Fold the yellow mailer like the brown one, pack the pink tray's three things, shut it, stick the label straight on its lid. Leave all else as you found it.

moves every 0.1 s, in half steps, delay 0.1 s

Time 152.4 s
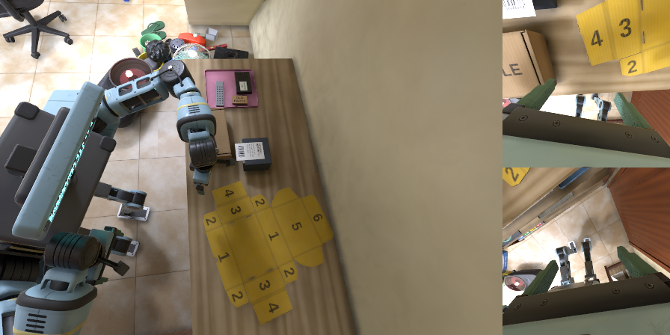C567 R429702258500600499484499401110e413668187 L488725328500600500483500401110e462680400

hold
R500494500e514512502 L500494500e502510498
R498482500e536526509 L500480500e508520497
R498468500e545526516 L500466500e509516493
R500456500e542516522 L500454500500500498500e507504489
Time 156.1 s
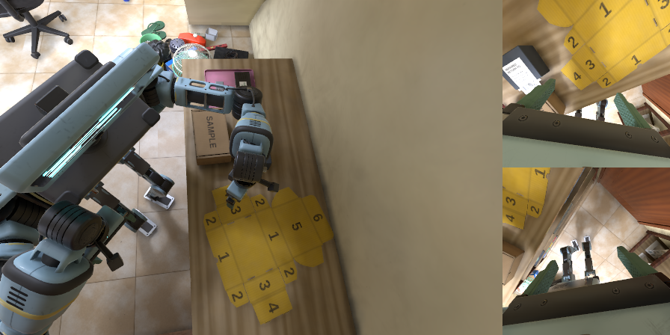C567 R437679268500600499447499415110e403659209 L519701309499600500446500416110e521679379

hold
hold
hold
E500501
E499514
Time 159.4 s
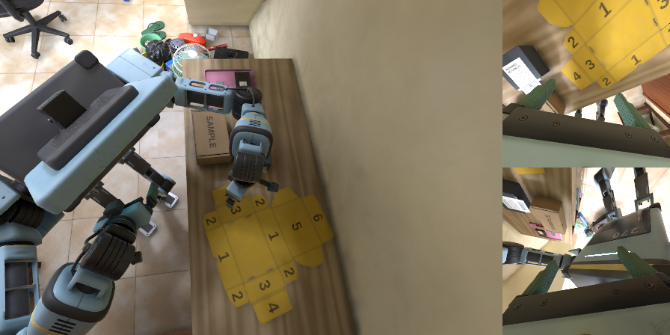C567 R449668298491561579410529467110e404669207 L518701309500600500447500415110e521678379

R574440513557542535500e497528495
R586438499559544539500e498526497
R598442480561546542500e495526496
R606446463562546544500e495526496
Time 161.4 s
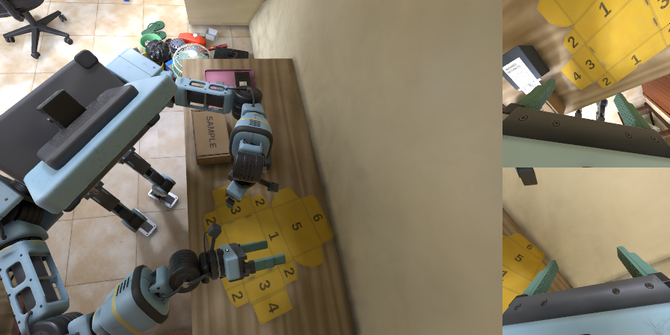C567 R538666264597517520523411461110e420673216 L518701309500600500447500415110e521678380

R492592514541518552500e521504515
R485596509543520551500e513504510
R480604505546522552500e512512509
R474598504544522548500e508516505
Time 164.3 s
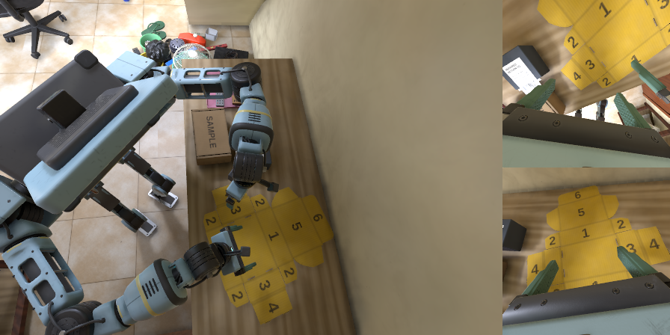C567 R525714269559577524538500407110e425681220 L518701309500600500447500415110e519660385

R507530500500496500490 L518508498500492500460
R515566502500492500500 L536516497499482498460
R524596501500490500500 L552524494501474497460
R524606501500488500500e514554519 L563526492501470497460
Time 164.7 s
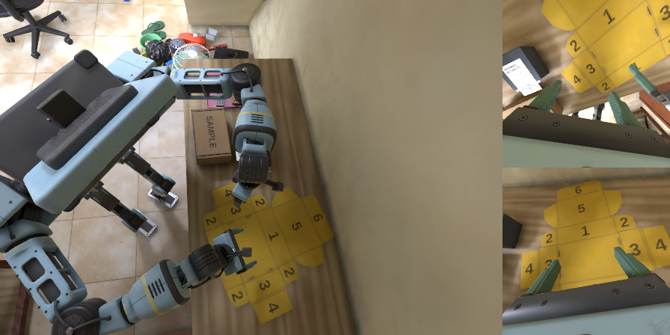C567 R528726270558577527542500409100e427688221 L525704309501600500457500410073e519662385

R517606501500490500500e512550519 L567528491501470497460
R513594502499494498500 L569528493500468496460
R506574501 L569528493500468496469
R500554500500500500500 L569528493500468496500
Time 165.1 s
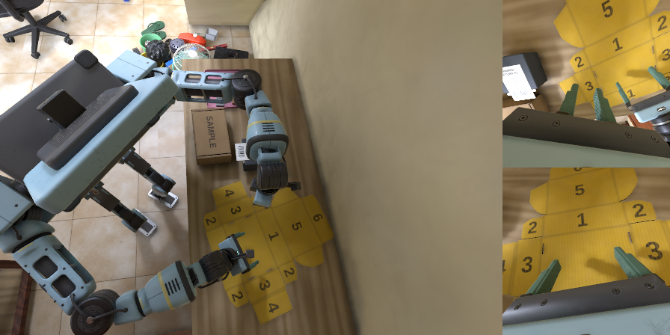C567 R531746270557577530547500412100e428698225 L540711307503600501480501402015e520665381

R500538500 L566528492500468496500e499510472
R497528499 L567530494501468497500e496506470
R480514498500506500500 L567530491500468496500
R455512495500514500500 L567532491500468496500
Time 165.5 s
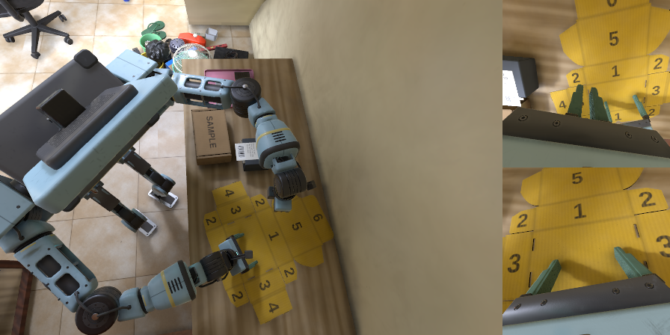C567 R530751270558576530545500411100e427701225 L555717306504600502504502400013e519667374

R432512493498518501500 L563534492500470496500
R417512490497522502500 L559542492501472497500
R409512490497524502500e442502458 L551552495501476497500
R410512492498522504500 L537560496501482497500
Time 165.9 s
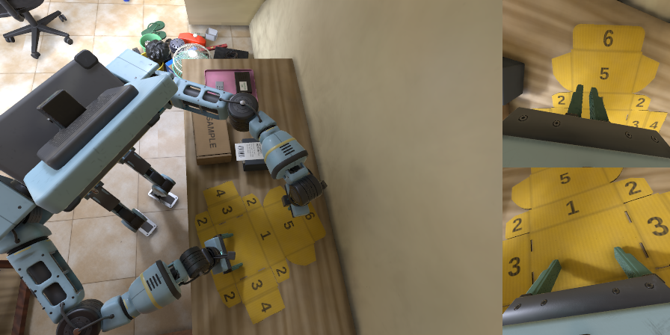C567 R514751268563575520530501405100e416702216 L567726304506600504525502403013e517673363

R410512492498522504500 L524568497501490497500
R412512491496522505500 L510570496499496498500
R425512492498520504500 L502560499
R442512493498514504500 L502542499
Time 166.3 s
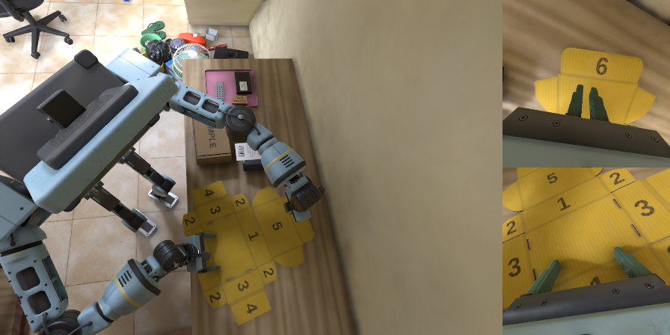C567 R498751267565575510514501401100e404705210 L570741304506600504530502405013e516681359

R465512496496508505500 L502522499
L499508498
hold
L500500500
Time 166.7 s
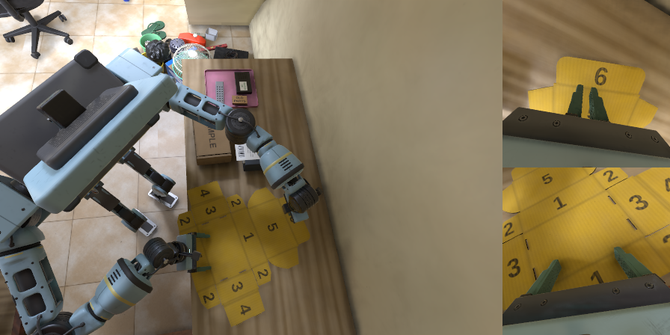C567 R494751267566575507510501401100e402706210 L570744304506600504530502405013e516683359

R494510499 L498500501
R497504499498496504500 L480504505501494497500
R500498500498494504500 L460510508500488493500e521490557
R503492501498494504500 L451512512500486493500e518486559
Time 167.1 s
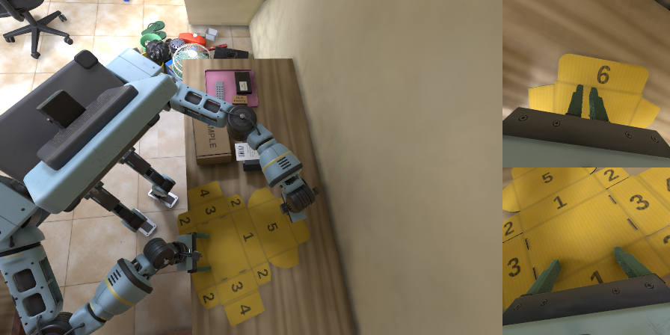C567 R494751267564576509513501401100e402705210 L566745305509599504534501406013e518682366

R506484501498492501500 L447512514500484493500
R520488506498478501500 L437524515499482491500
R538498512498458501500e523470502 L424542518499478491500
R539510514500458500500 L443544514500484493500
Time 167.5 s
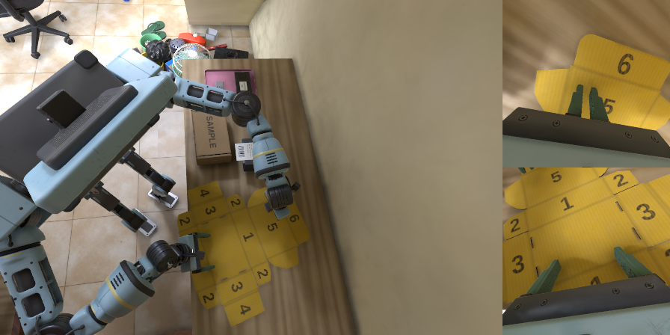C567 R498749268561577519530500405100e405701210 L552750308515599506547498412013e521681377

R525520506502474499500 L475534506
R506522501500494500500 L500520488500502500500
R493512497500508500500 L508516471501510502500
R488512496498520501500 L513516449499518503500
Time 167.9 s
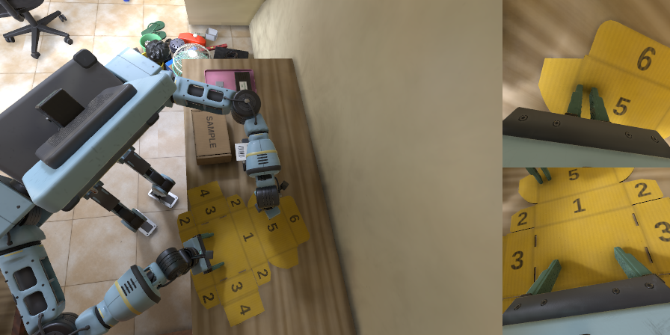C567 R501751269560576525538500407100e406701210 L550753307517598506547498412014e520683376

R486512492498526501500 L520516434498524501500
R484512493498530501500 L523516427498528501500
R483512492498532501500 L523516427498528501500
R484512493497528502500 L521516435497522499500
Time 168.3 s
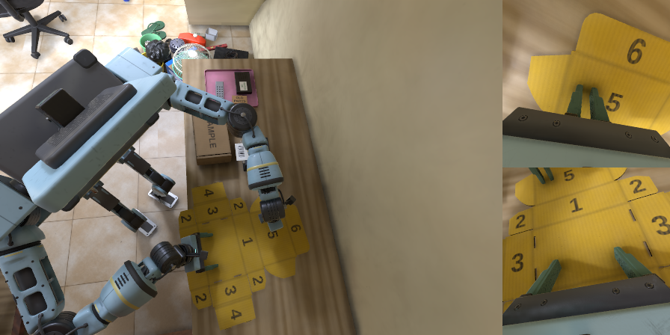C567 R497751268564576512518501402100e404705210 L554753294516599504529499404014e517685362

R487512494497522502500 L520514448496518498500
R492512495497514502500e504504502 L529494482497510502500
L543464528499498506500
R498512497498502504500 L560450564499490510500e514470527
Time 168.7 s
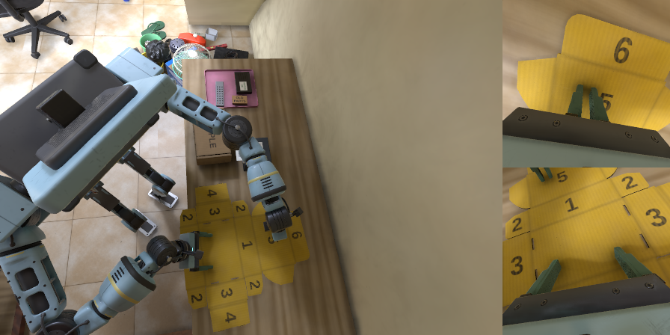C567 R496751267565576506508501400100e405706211 L560750291515599503523499403013e514685356

L571460585499488514500
L554480565500490512500
L524494528
hold
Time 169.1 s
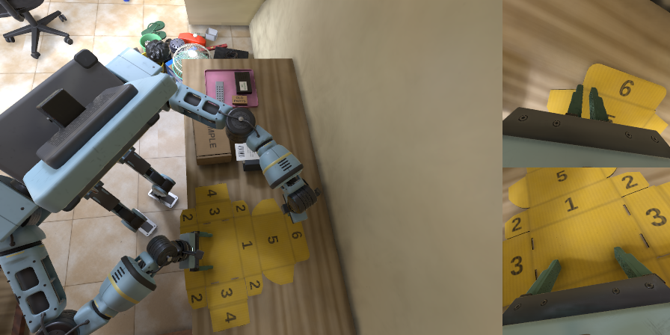C567 R496751267565576506508501400100e405705211 L571744304507600503530501405013e516682360

hold
hold
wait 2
L501502497
hold
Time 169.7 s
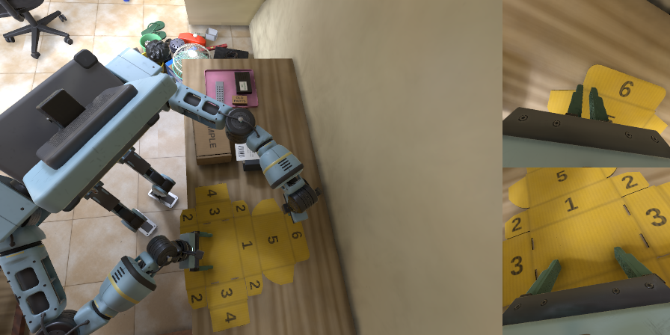C567 R496751267565576506508501400100e405705211 L570744304507600504530501405013e516682359

L502502499
hold
hold
L491510527501490502500
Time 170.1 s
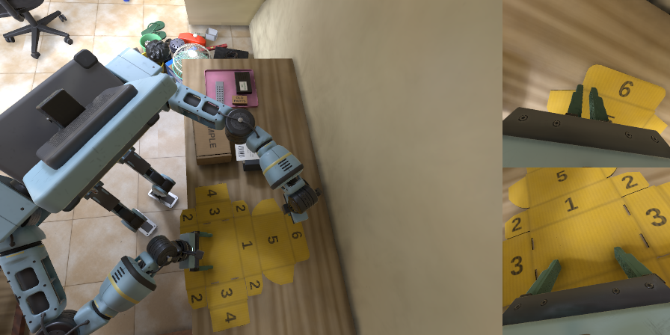C567 R496751267565576506508501400100e405705211 L570744304507600504530501405013e516683359

L480522552501480502500
L483534548500482500500
L488540526500488500500
L495536510
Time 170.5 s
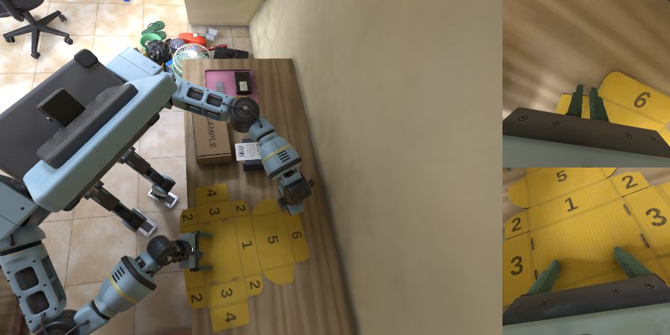C567 R496751267565576506508501400100e405705211 L567751312506600505541502409013e520685372

L499528503
L500516500
hold
hold
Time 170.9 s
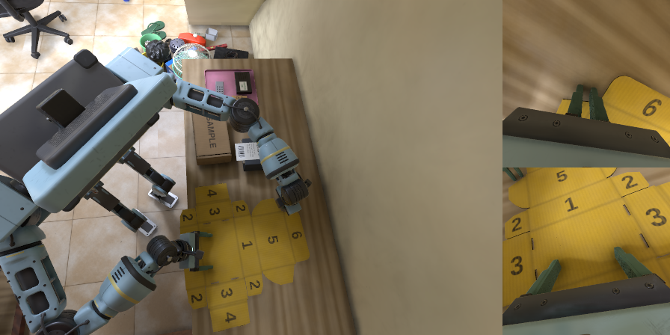C567 R496751267565576506508501400100e405705211 L567754313506600505542502409013e519686372

R499516498 L483504496499500503500
R502520499 L468504494499500506500e504494514
R502522499 L472504493
L487502494497502502500
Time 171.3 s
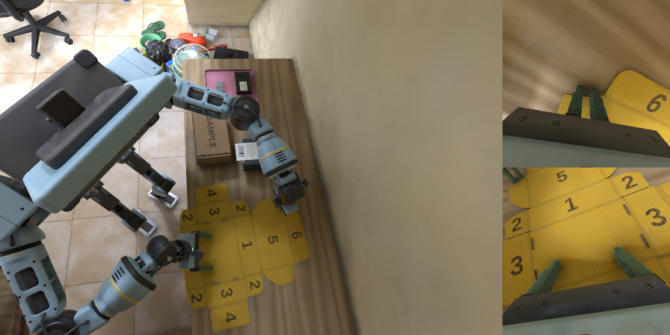C567 R496751267565576506508501400100e405706211 L563754313506600504542502409014e520685375

L490500492478510499500
L489496493459516495500
L489496493453514492500
L489494490452508494500
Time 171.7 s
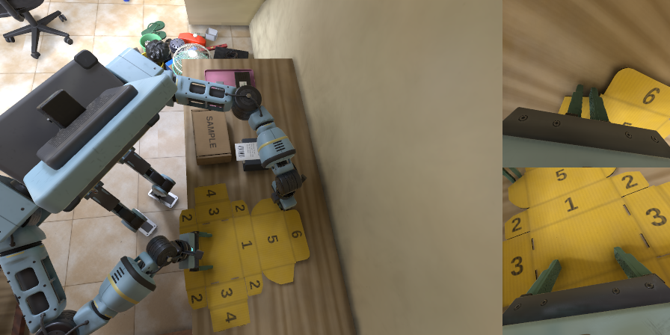C567 R495751267565576506509501400100e404705211 L563753313511598481536478409013e521687391

L491492489453486501500
L489488490455466511500
L489480490469464522500e494502536
L491472489484470531500
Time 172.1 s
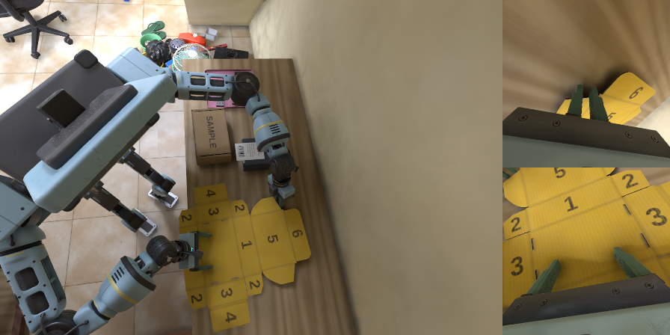C567 R495751267565576506509501400099e404705211 L562750313513589456554456428013e520690404

L490466487490474534500
L487462487494478532500
L482442485490494522500
L473422483487510513500
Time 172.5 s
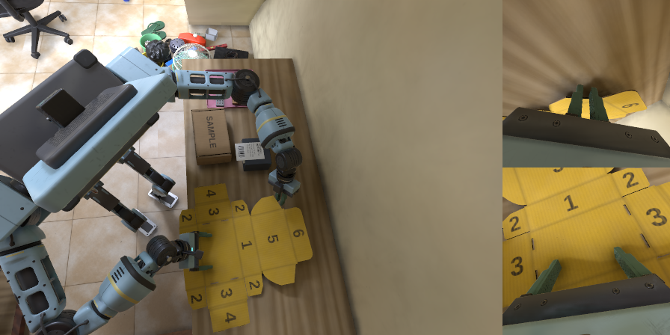C567 R496751267565576506508501400100e405705211 L560741312501587452572466439013e520688404

L467422485488514507500
L461430486490514506500
L453430484491514508500e499476510
L442430482492516510500e500474504
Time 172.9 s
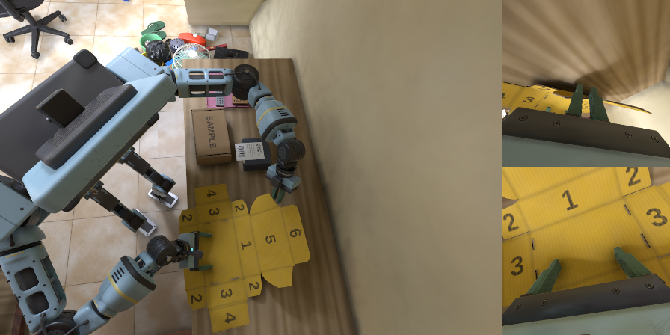C567 R496751267565576506508501400100e405706211 L551725309491583445567464435013e520683407

L429436480496526500500
L420444481499536491500
L418454482499536484500
L426468482496528482500
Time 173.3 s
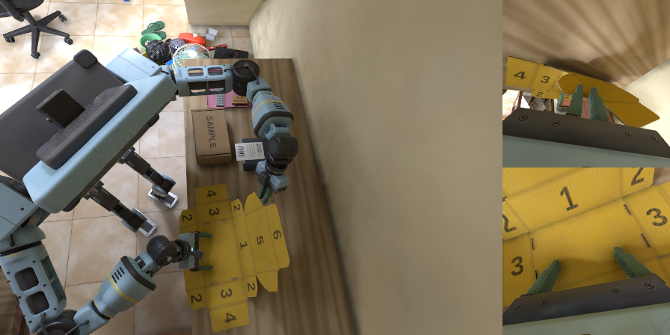C567 R496751267565576506508501400100e405706211 L534712305483583447548460422013e520679407

L427476481490512492500
L435490479488500503487
L471540483486500504500e497522514
L505590490486504497500e495542522
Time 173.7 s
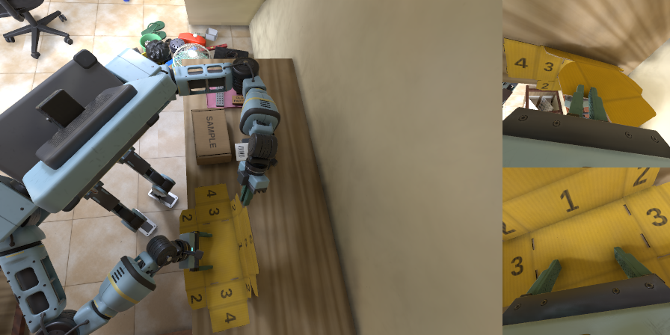C567 R496751267565576506508501400100e405706211 L521712301484579441543452423000e519680409

L513610490489506490500e496548512
L501602486492508486500e497544499
L483576480494506483500
L469554477496500482500
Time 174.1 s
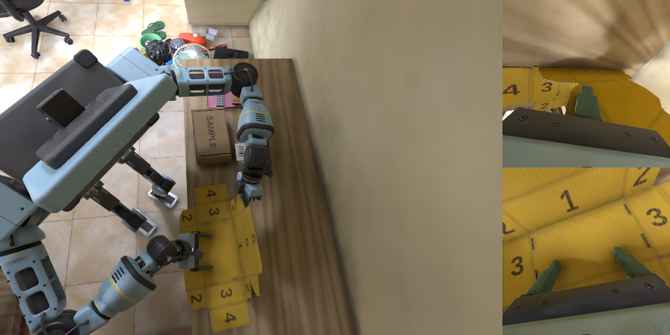C567 R496751267565576506508501400100e405705211 L521732299488576437534443425000e519689410

L457536472497498483500
L451528469495498484500
L450532472499500484500
L457538472502500485500
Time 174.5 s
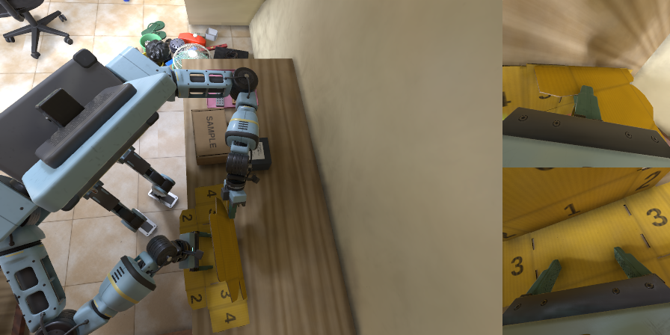C567 R496751267565576506508501400100e405705211 L510738294499576435527437427000e519692406

L477528479501498490500
hold
hold
hold
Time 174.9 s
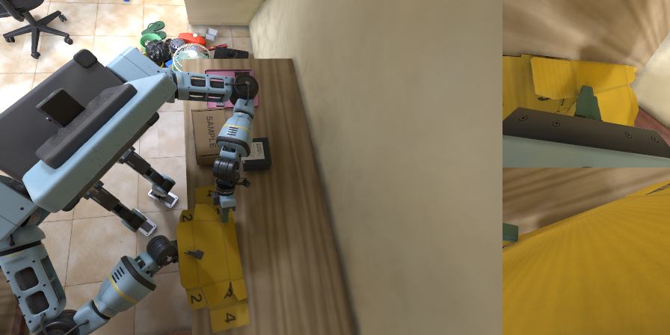C567 R496751267565576506508501400100e405705211 L507741292503576435524436427000e519694403

L504502500
L517496520495500503500e496492531
L532494548489500505500e486490569
L548506574484498501500e474494598
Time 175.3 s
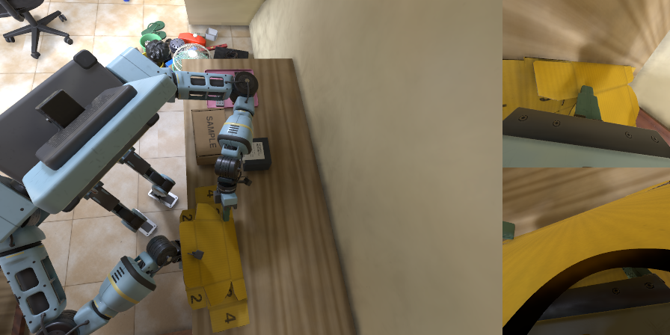C567 R496751267565576506508501400100e405706211 L510740297501573432525434430000e518693411

L556522583485498495500e465500599
L553534566493498493500
L540538539502500492500
L504530507506500487500
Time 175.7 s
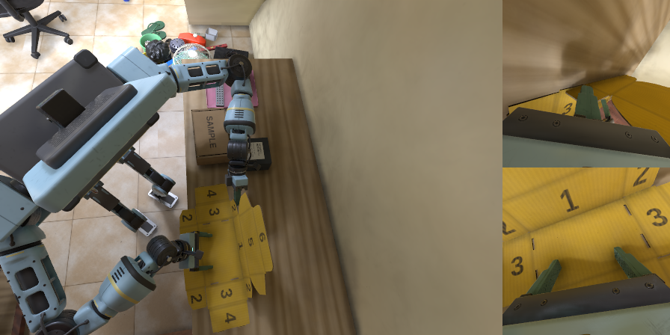C567 R496751267565576506508501400100e405706211 L520746311506569427522428434000e512693426

L470520481506500480500
L455508473511500465500
L456506471518498453500
L468502459527496453500
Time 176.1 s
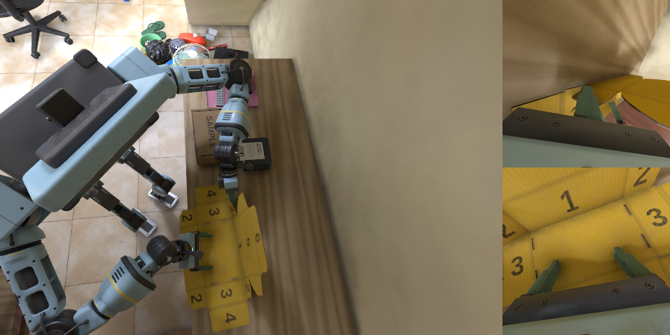C567 R496751267565576506508501400100e405706211 L512747308524571433504431428000e514698419

L482494448534492460500e535506366
L496488444537488472500
L508492444537486484500
L520500445534488498500
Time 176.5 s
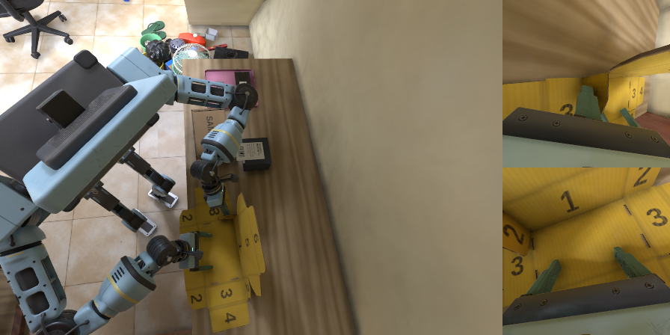C567 R496751267565576506508501400100e405706211 L511746296544578456497452412000e520698390

L531506448528490511500
L536508459519492519500
L533510470510494520500
L522508482506496513500
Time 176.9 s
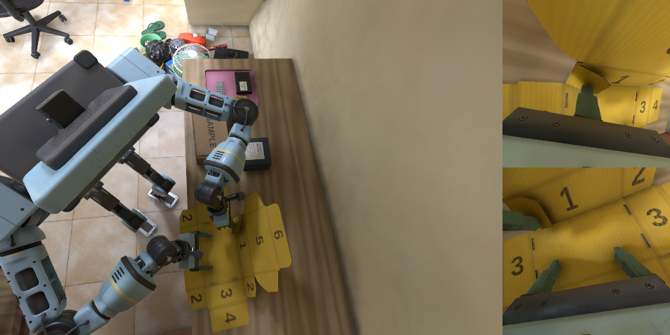C567 R496751267565576506508501400100e405706211 L517748288537588471507466406000e519696378

L506504494e500492493
L477504509501500497500
L453506522500502496500
L440508525500502496500
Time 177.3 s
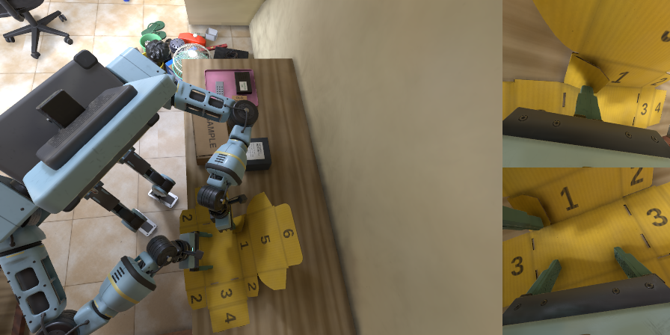C567 R496751267565576506508501400100e405706211 L512748289536589472507467406000e519696377

R503522501 L440506525498500497500
R499520514 L445500525499500503500e499502503
R498518534 L449496531500500512500e502496511
R493518558 L450490549501498513500e505498527
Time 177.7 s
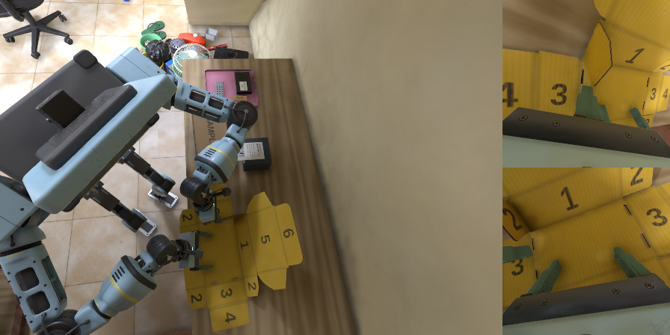C567 R496751270565576506508501400100e406706212 L500748295535589471508467406000e519697378

R489518570 L448486565501498513500e505500539
R488518568 L455484568501500513500e502500546
R488516557498500504511 L464488560503500512500e503498543
R493502535 L482494535e503494524
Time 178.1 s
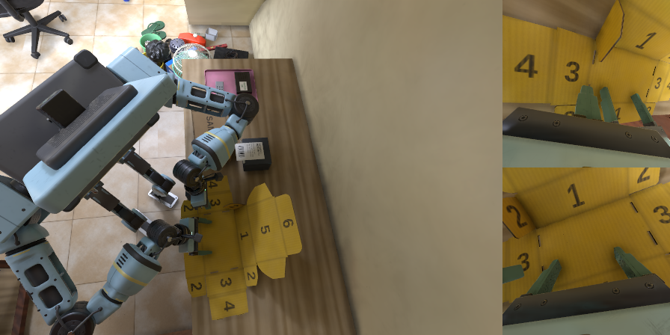C567 R494751282565575506507501400101e413710217 L490745309526592472511468406000e520697387

R496488517 L496498512e501500509
R500486504 Le501500502
hold
hold
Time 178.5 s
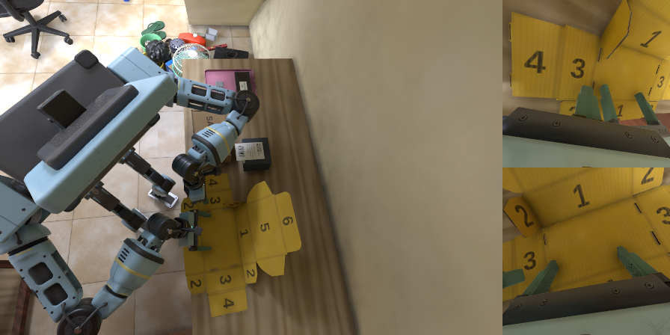C567 R493749284564577505508500400110e415709218 L489744311526593473512469406000e520696388

R500498500
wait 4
L498500501
hold
hold
hold
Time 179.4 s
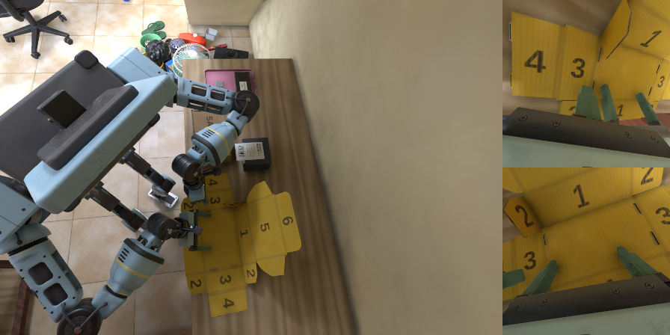C567 R493749284564577505508500400110e415709218 L489744311526593473512469406000e520696388

R512478488 L473498502502502499500
R529454478 L444494504508502498500
R553442475500498504500 L423494489513500494500
R573440481499496510500e544444515 L412498467518498491500e472496355
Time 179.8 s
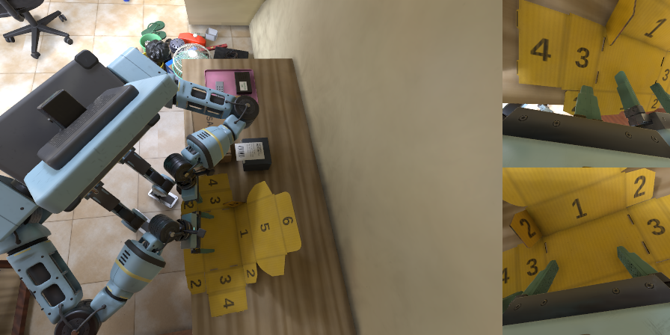C567 R500741281563577505508500400110e417703217 L478743310528593477510473404000e519697376

R588448490498496513500e561444531 L411502451523496491500e456464337
R594456501498494515500 L421504441523494488500e441436339
R596464507499494517500 L446512428523492488500e432430363
R597464508499494517500 L469520418521492489500e427458390
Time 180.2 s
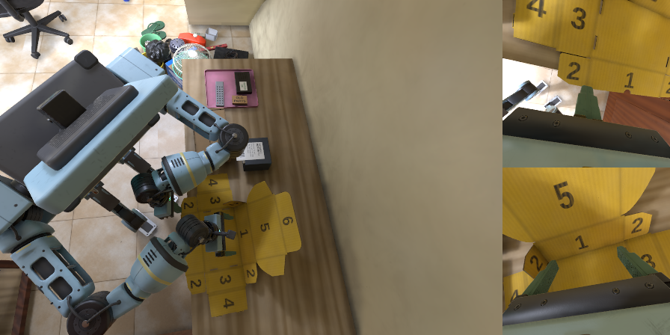C567 R520731280554584507512500401110e432692227 L462745297537593495513489401000e507686342

R590472508498494515500 L494530426518494491500e445496430
R582474508497494514500 L509540438513496494500e457516453
R571488508497496511500 L513536457508498498500
R559514508499498506500 L505518478503500498500
